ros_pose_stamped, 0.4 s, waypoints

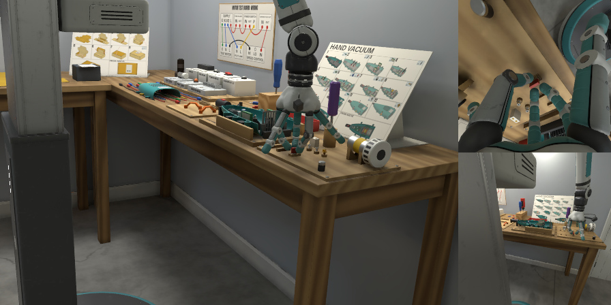R 469 -311 884, 0 0 -100, 2 100 0, 18, tips 0 -17 147, 107 -35 134, 10 14 146, -10 13 147, -113 -36 129. Base. Camera -221 -1229 1179, 46 84 -27, 88 -47 4
pose: {position: {x: 0.4688, y: -0.3109, z: 0.8840}, orientation: {x: 0.009, y: 1.000, z: -0.001, w: 0.000}}
gripper: {position: 0.0181}
thumb: {thumb_x: 0.0000, thumb_y: -0.0172, thumb_z: 0.1469}
index: {index_x: 0.1069, index_y: -0.0348, index_z: 0.1345}
middle: {middle_x: 0.0099, middle_y: 0.0139, middle_z: 0.1465}
ring: {ring_x: -0.0102, ring_y: 0.0134, ring_z: 0.1467}
little: {little_x: -0.1129, little_y: -0.0365, little_z: 0.1292}
base: {forward: 0.0000, left: 0.0000, turn_left: 0.000}

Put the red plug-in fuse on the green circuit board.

pose: {position: {x: 0.4687, y: -0.3109, z: 0.8839}, orientation: {x: 0.009, y: 1.000, z: -0.001, w: 0.000}}
gripper: {position: 0.0072}
thumb: {thumb_x: 0.0000, thumb_y: -0.0103, thumb_z: 0.1469}
index: {index_x: 0.1129, index_y: -0.0368, index_z: 0.1295}
middle: {middle_x: 0.0069, middle_y: 0.0099, middle_z: 0.1465}
ring: {ring_x: -0.0072, ring_y: 0.0094, ring_z: 0.1467}
little: {little_x: -0.1123, little_y: -0.0365, little_z: 0.1290}
base: {forward: -0.0001, left: -0.0001, turn_left: 0.000}
